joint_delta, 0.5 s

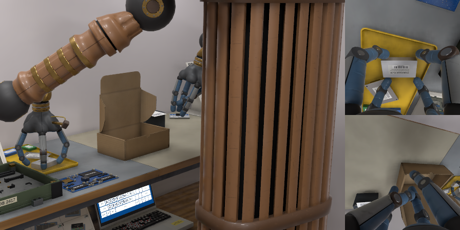R joints 65 40 -78 123 55 -102 -29, 595 -193 965, 17 30 -94, 29 90 34, 0, tips 0 27 160, 32 6 190, -1 36 190, -32 3 190. L joints 67 57 -94 99 56 -91 17, 631 369 830, 0 0 -100, -96 28 0, 89, tips 0 54 179, 54 0 179, 0 -54 179, -54 0 179. Torso joints 400. Base. Camera -1118 915 1412, 83 -51 -23, -52 -85 1

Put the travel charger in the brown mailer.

Rt500501499i500500500m500498499r500500500 L499503493498501508502486t500490500i490500500m500508500r509500500 B500500500
